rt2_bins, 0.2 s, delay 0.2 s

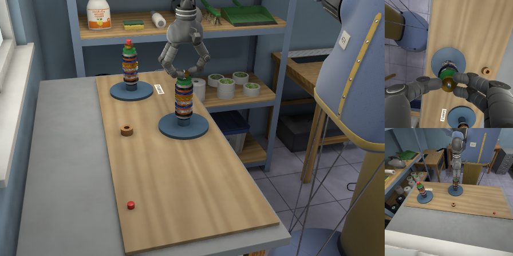R 614 -132 200, 1 0 -100, 97 26 1, 20, tips 0 -24 159, 15 17 159, -15 19 160. Base. Camera 732 974 668, -11 -85 -51, -99 12 2

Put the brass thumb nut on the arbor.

0 128 128 128 128 128 129 246 128 127 129 128 128 128 128 128 128 128 128 128
